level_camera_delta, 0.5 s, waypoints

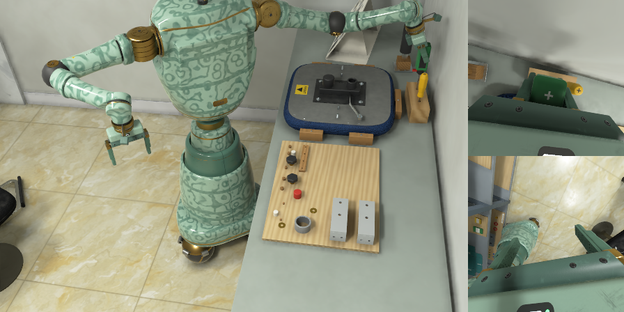R -416 1164 1352, 0 100 1, -91 0 -41, 110. L 682 1141 1838, 41 91 -7, -15 0 -99, 42. Base. Camera 1367, -4 66 75, 100 6 0

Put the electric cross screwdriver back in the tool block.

R500499500499500500500 L501550501500500500460 B500500500
